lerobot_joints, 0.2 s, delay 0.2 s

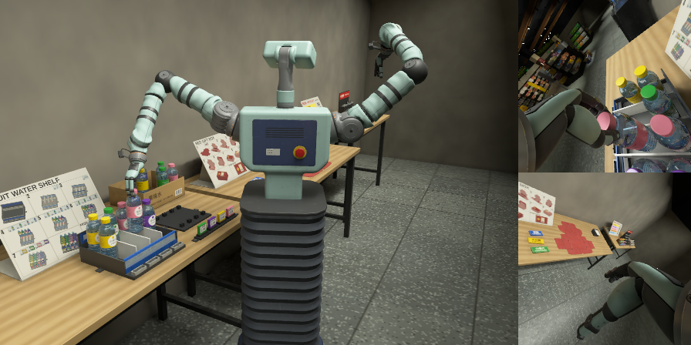R joints 7 130 23 86 152 -94 41, 381 -409 612, 0 0 -100, 100 0 0, 81, tips 13 -10 103, 18 89 104, 3 90 105. L joints 118 79 113 123 36 13 -130, -147 551 221, -1 0 -100, 100 6 -1, 21, tips 13 -20 104, 18 -54 105, 4 -53 105. Torso joints 375. Base. Camera -1565 -8 759, 95 6 -30, 7 -100 0
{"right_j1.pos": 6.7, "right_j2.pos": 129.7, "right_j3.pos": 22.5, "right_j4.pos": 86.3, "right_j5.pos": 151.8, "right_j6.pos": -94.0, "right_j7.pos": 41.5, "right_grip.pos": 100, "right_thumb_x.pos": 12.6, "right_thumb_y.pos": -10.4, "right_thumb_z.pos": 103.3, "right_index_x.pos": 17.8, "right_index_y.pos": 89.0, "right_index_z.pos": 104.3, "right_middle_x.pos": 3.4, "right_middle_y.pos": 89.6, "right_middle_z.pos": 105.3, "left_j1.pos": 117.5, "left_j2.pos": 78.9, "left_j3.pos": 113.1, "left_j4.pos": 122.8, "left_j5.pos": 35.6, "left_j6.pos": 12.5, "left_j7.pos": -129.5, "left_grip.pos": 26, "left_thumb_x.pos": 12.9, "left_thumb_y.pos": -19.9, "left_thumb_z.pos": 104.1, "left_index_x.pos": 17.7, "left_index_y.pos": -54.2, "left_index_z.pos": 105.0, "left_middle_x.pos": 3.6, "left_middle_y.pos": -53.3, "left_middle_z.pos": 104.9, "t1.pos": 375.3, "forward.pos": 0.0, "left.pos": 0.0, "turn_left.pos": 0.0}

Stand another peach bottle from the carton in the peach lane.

{"right_j1.pos": 6.7, "right_j2.pos": 129.7, "right_j3.pos": 22.5, "right_j4.pos": 86.3, "right_j5.pos": 151.8, "right_j6.pos": -93.9, "right_j7.pos": 41.4, "right_grip.pos": 100, "right_thumb_x.pos": 12.6, "right_thumb_y.pos": -10.3, "right_thumb_z.pos": 103.3, "right_index_x.pos": 17.8, "right_index_y.pos": 89.0, "right_index_z.pos": 104.3, "right_middle_x.pos": 3.4, "right_middle_y.pos": 89.6, "right_middle_z.pos": 105.3, "left_j1.pos": 106.8, "left_j2.pos": 82.9, "left_j3.pos": 126.8, "left_j4.pos": 119.6, "left_j5.pos": 35.4, "left_j6.pos": 9.4, "left_j7.pos": -122.7, "left_grip.pos": 8, "left_thumb_x.pos": 13.1, "left_thumb_y.pos": -26.6, "left_thumb_z.pos": 102.7, "left_index_x.pos": 17.3, "left_index_y.pos": -49.6, "left_index_z.pos": 103.7, "left_middle_x.pos": 3.8, "left_middle_y.pos": -50.9, "left_middle_z.pos": 104.3, "t1.pos": 375.3, "forward.pos": 0.1, "left.pos": 0.0, "turn_left.pos": 0.0}
